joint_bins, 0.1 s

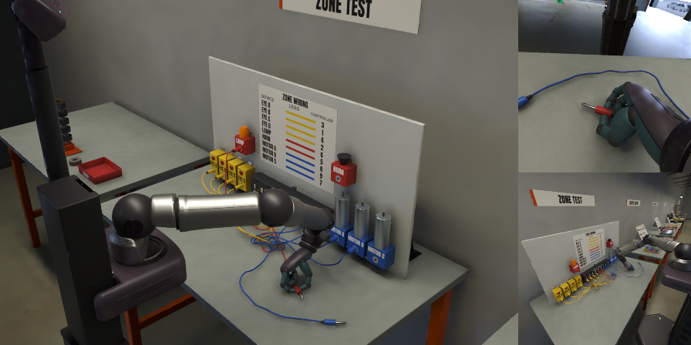R joints 35 90 50 60 121 -101 52, 477 -157 -4, -20 -43 -88, -90 43 0, 3, tips 18 33 106, 19 59 107, 6 44 64, -9 41 58, -21 40 52. Torso joints 800. Base. Camera -448 -1127 1077, 56 70 -45, 77 -64 -2

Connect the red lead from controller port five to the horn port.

128 127 128 130 128 127 128 0 128 130 127 128 126 126 128 128 128 128 128 128 128 128 128 128 128 128 128
